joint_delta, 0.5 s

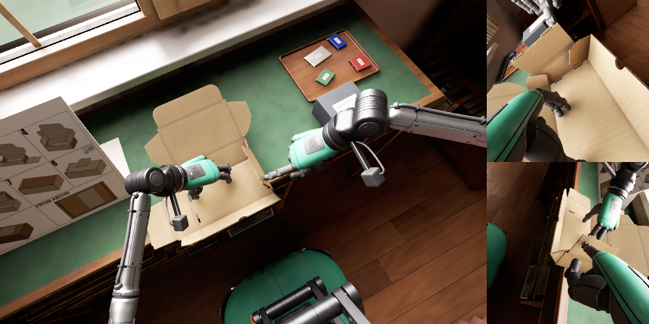R joints 37 58 -53 114 72 -65 -25, 384 -162 881, -7 -17 -98, 33 92 -18, 0, tips 32 83 87, 21 145 95, 5 40 64, -10 37 59, -21 38 54. L joints 34 20 -39 73 67 -69 -64, 481 59 796, 1 -1 -100, -8 100 -1, 77, tips 15 0 124, 23 -93 125, 5 -91 124, -10 -41 64, -22 -39 59. Torso joints 327. Base. Camera 256 43 1476, 34 -12 -93, -45 -89 -5

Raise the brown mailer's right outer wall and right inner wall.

R437615544456634574330500i510503495m500499500r500500500l500500500 L498496497483502502488501t500499500i501501500m501499501l500500500 B500500500
